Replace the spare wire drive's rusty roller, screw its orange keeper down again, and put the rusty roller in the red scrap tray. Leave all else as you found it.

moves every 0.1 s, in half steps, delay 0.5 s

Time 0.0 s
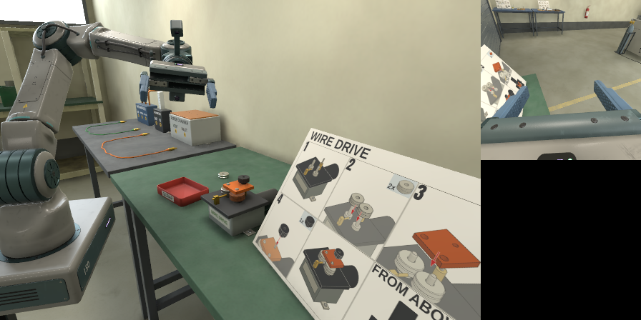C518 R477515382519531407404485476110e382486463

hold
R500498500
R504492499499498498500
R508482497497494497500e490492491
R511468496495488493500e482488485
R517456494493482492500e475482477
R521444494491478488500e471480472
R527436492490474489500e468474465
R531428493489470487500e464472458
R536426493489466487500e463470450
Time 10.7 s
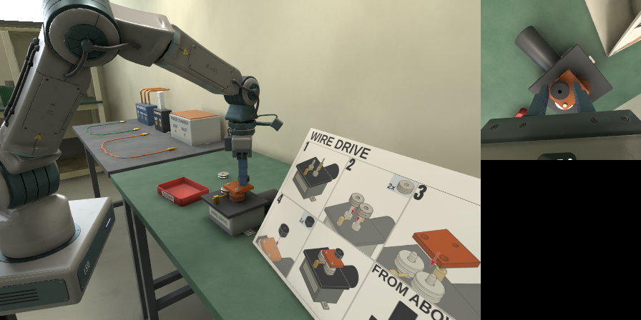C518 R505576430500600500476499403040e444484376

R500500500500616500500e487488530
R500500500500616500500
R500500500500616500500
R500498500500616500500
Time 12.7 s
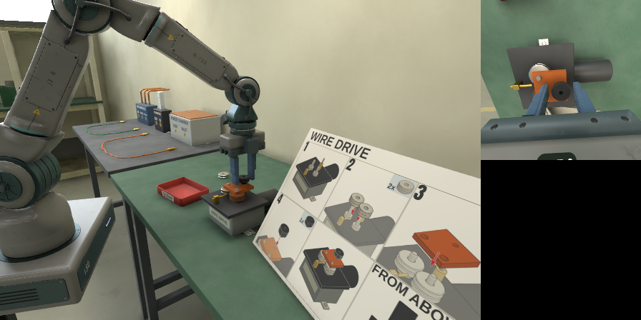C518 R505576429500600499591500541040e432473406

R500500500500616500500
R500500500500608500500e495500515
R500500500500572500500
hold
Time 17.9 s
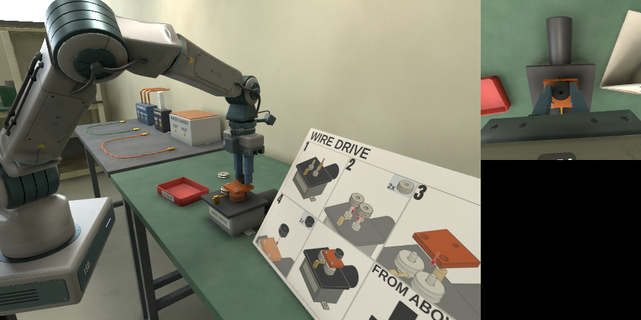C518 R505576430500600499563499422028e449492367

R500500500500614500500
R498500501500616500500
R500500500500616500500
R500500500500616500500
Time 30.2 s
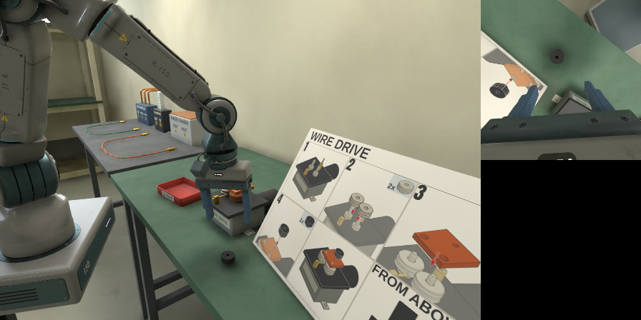C518 R497577399512599504411509545077e420469378

R512524570515526499500
R507534544508512499500
R504536522504504499500
R500536506
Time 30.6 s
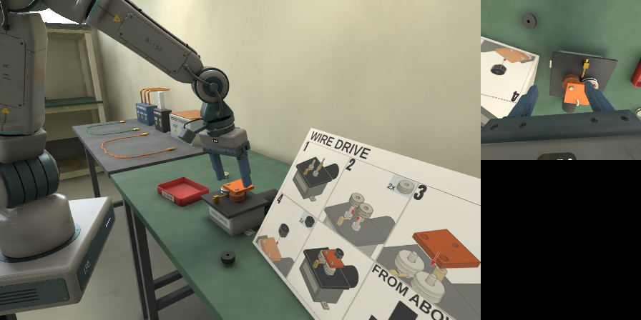C518 R500568419521597513435504576077e416466387

R501532502
R500522500
hold
hold
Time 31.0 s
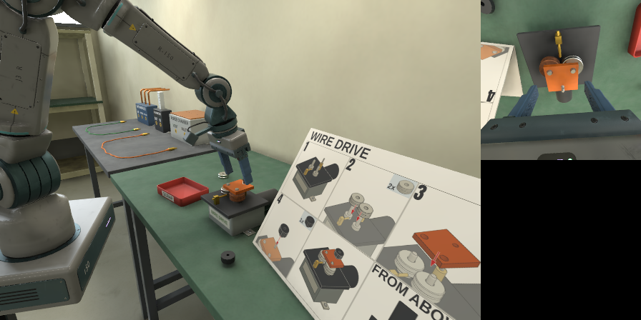C518 R502574427522596515442500582077e421468389

hold
hold
R500500500500500500471
hold
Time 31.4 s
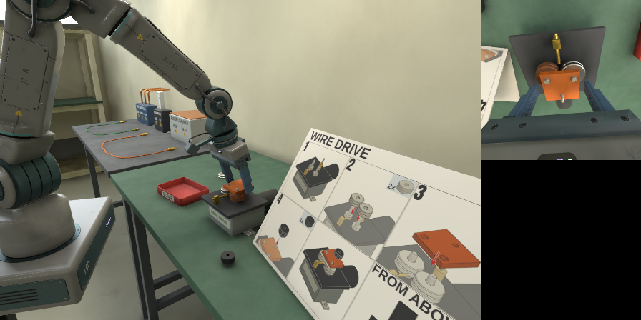C518 R502579427523596516442500581077e424469389

hold
hold
hold
hold
R500484500
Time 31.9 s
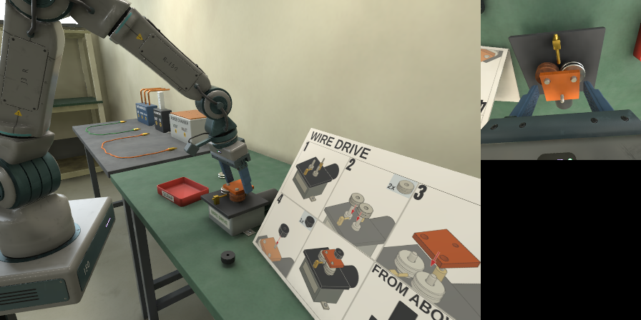C518 R502579427523596516442500581059e424469389

R500466500
R498456501
R496458508500498500500
R489458527500496500500
R480462550500494500500
R473480572500494500500
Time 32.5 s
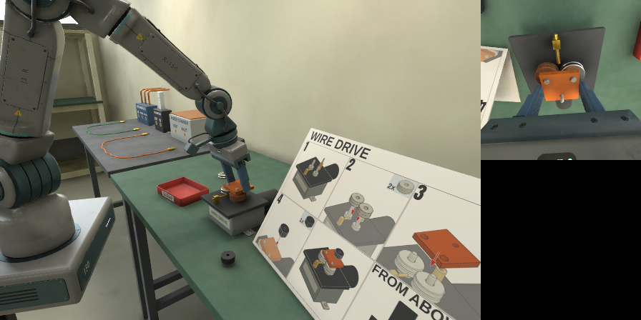C518 R502577427522596516442500581059e422468389

R472504587e511504519
R473536597501498502500
R476562600
R481584594500502500500
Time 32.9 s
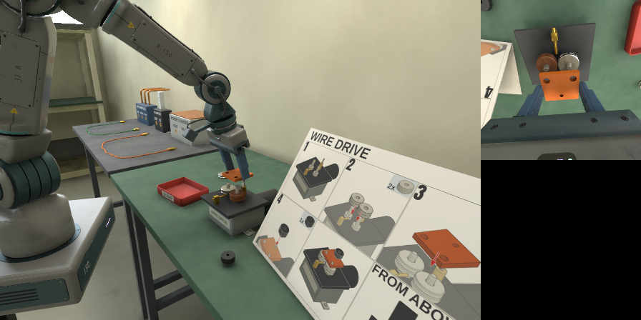C518 R500568431522596516441500581059e417466392

R486594586500504500500
R491596575502506499500
R494592566502508499500
R497578550
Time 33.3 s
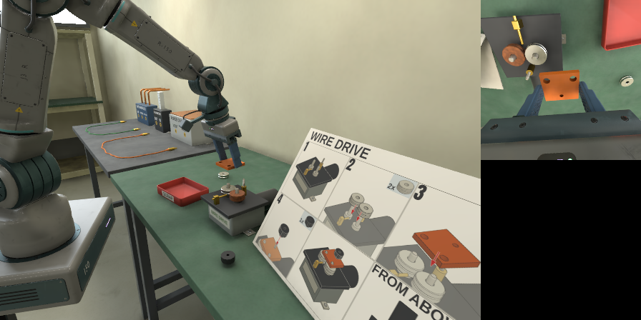C518 R495573451521596517439500579059e423468397

R499558532
R501540515
R499528504
R500516500
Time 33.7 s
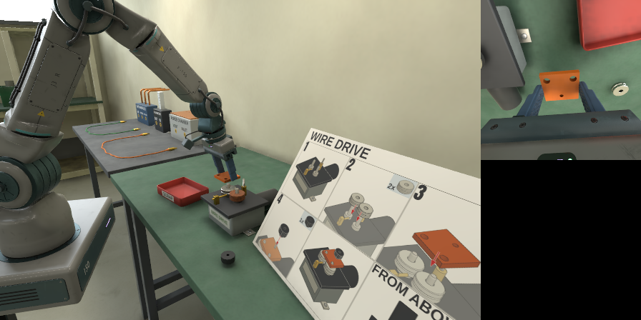C518 R493590465522596516441500581059e435476409

hold
hold
R500502500500498500517
hold
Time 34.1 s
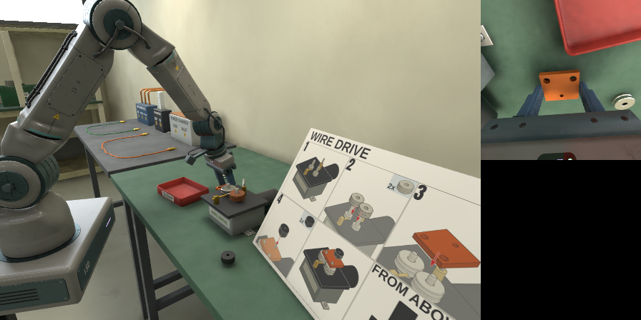C518 R492601471522596516442500582059e440480417

R500500500
hold
hold
hold
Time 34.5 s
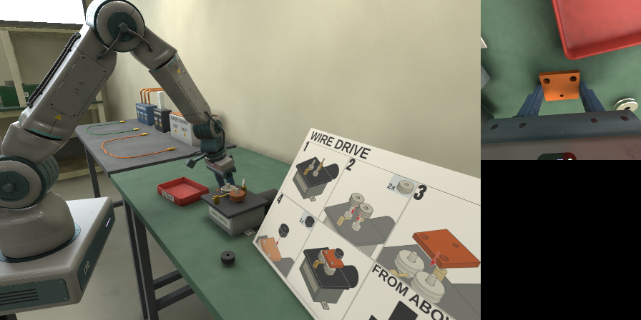C518 R492603471522596516442500582074e440480417

R500482500
R501462496500498500500
R504442482498488501500
R507434468492474503500
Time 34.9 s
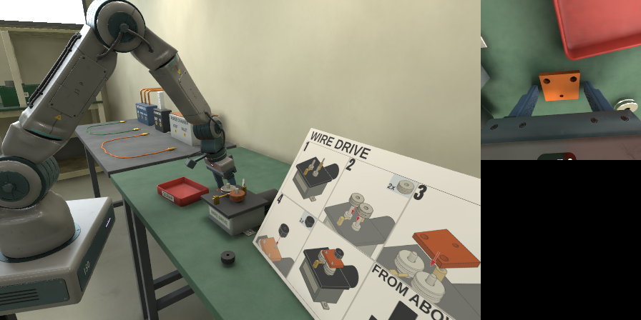C518 R492603471522596516442500581076e440480417

R512430455489454504500
R512432451488438507500
R509436443490430508500
R509440442492428507476
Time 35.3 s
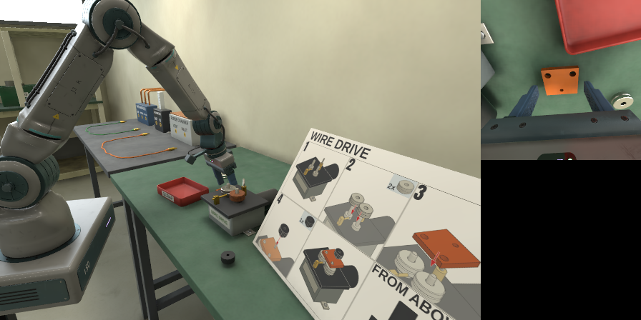C518 R492595469521596516438501578076e438478413

R507442438496426508500e504508422
R508446433498426507500e506512423
R510452426501428508500e506516421
R508458423505428507500
